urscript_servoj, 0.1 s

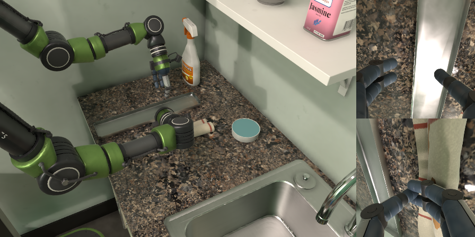R joints -8 13 68 73 -79 84, 537 19 40, 1 53 -85, -1 -85 -53, 0, tips 0 -5 143, 12 -3 143, -12 -2 144. L joints 5 27 66 40 -97 87, 626 195 77, 0 0 -100, -3 -100 0, 54, tips 0 36 145, 12 -35 147, -12 -35 146. Torso joints 803. Camera 262 -746 837, 30 67 -67, 90 -43 -3
servoj([-0.1343, 0.2352, 1.1900, 1.2786, -1.3836, 1.4732]) # right
rq_move(255) # right
set_thumb([0.000, -0.005, 0.143]) # right
set_index([0.012, -0.003, 0.143]) # right
set_middle([-0.012, -0.002, 0.144]) # right
servoj([0.0805, 0.4759, 1.1536, 0.6979, -1.6866, 1.5244]) # left
rq_move(146) # left
set_thumb([0.000, 0.036, 0.145]) # left
set_index([0.012, -0.035, 0.147]) # left
set_middle([-0.012, -0.035, 0.146]) # left
set_torso([0.803])

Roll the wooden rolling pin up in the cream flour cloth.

servoj([-0.1346, 0.2734, 1.0207, 1.4700, -1.3878, 1.3129]) # right
set_thumb([0.000, 0.014, 0.134]) # right
set_index([0.012, -0.010, 0.139]) # right
set_middle([-0.012, -0.012, 0.139]) # right
servoj([0.0805, 0.4776, 1.1519, 0.6980, -1.6873, 1.5249]) # left
set_middle([-0.012, -0.034, 0.146]) # left
